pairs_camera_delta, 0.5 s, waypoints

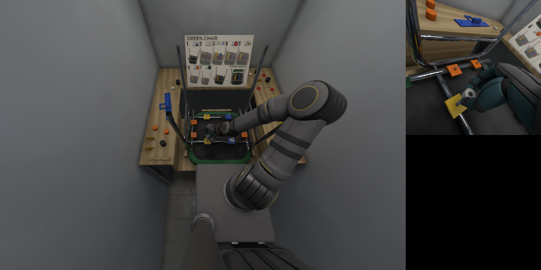R 29 5 784, -19 58 79, -45 -77 46, 14, tips 13 26 105, 20 51 105, 5 53 105. Base. Head 0 62. Camera 842, 0 -47 -88

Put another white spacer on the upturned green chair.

position x=+0 y=+4 z=+7 rotation rx=+1.0 ry=+0.9 rz=-0.5 grip=-14 thumb thumb_x=+1 thumb_y=+13 thumb_z=-4 index index_x=-1 index_y=-7 index_z=-2 middle middle_x=+0 middle_y=-6 middle_z=-2 | base forward=+0 left=+0 turn_left=+0.0
